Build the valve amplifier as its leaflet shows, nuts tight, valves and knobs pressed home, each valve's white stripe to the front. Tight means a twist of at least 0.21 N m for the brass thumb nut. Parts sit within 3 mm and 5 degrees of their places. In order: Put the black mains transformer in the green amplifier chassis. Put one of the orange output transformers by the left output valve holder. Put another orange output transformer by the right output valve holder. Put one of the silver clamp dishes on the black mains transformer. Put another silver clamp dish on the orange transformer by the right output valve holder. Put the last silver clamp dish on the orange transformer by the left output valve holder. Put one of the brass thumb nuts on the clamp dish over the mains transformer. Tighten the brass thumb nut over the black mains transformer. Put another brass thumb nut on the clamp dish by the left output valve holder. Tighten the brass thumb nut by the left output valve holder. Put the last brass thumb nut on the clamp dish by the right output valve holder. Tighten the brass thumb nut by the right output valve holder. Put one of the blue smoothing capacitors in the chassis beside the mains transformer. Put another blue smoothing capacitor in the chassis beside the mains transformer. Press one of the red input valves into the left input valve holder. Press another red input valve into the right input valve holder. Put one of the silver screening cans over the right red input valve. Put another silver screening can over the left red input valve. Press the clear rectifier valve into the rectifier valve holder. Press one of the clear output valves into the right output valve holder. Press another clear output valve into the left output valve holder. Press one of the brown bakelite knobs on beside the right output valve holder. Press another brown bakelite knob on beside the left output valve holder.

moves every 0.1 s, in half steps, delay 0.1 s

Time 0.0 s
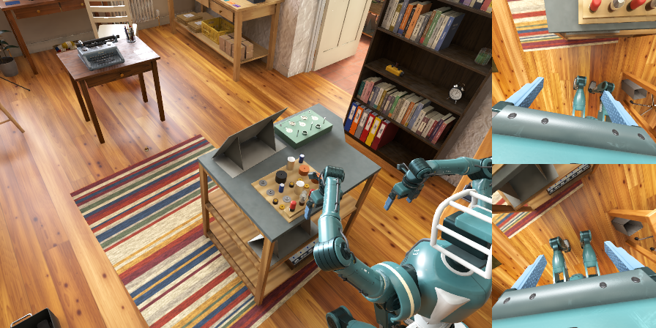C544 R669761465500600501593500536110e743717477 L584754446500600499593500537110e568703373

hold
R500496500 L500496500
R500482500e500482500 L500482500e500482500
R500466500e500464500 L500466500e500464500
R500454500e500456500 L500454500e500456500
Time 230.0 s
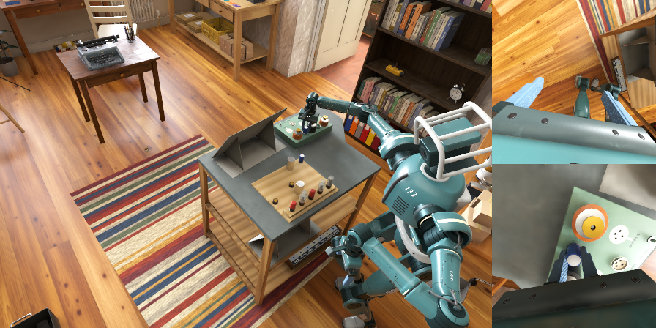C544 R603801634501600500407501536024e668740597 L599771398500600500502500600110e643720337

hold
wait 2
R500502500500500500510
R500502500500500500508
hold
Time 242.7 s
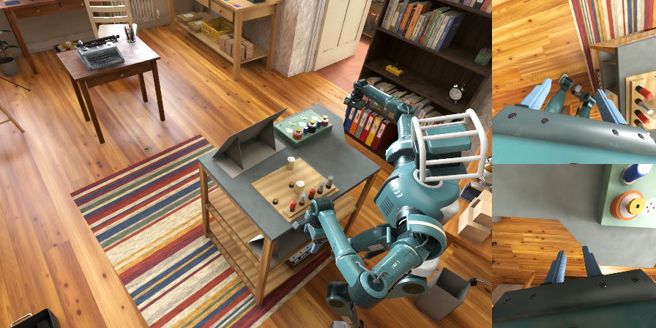C544 R670786651500600500420500560032e708729586 L574772430500600500470500595074e591717357

L493508564501420501465e467482554
L495508563501420501500e469486558
L496508564501420501500e472486558
L496508564501420501500e473490559
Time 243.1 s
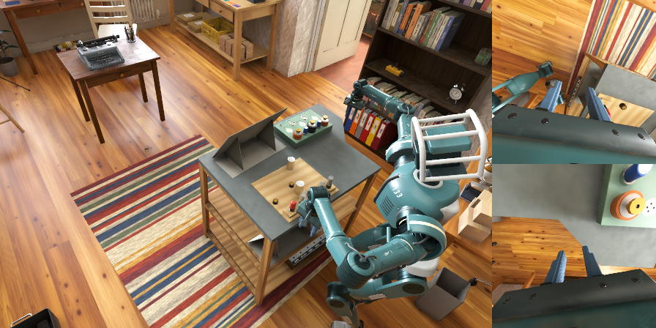C544 R670786651500600500420500560032e708729586 L573774444500600500421500561039e584713370

L495508563501420501500e478488561
L495508563501420501500e480488560
L496506564501420501500e483488563
L496508564501420501500e486490563
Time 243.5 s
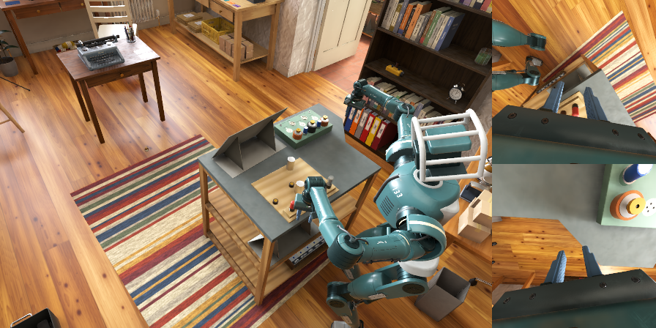C544 R670786651500600500420500560032e708729586 L572776456500600500401500513039e581711380

L495508563501420501500
L495508563501420501500
L495508563501420501500
L495506563501420501500
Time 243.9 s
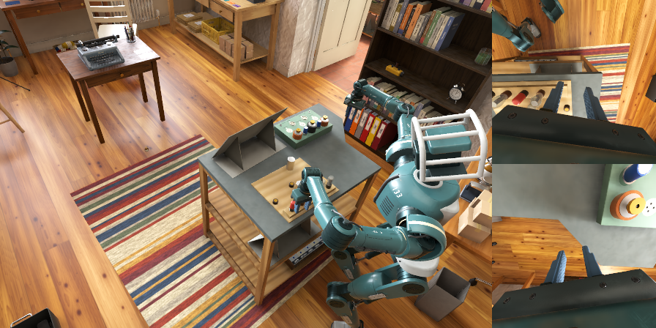C544 R670786651500600500420500560032e708729586 L572777470500600500411500454039e579710394

L495506563501420501500
L496508564501420501500e505490566
L496510564501420501500
L496514561501422501500
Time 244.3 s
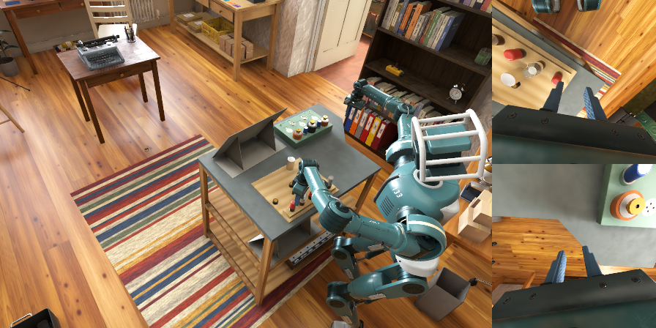C544 R670786651500600500420500560032e708729586 L571779485500600500460500409039e579708413

L495538550500436500500
L496558537500452500500
L498558520501472501500
L499542507
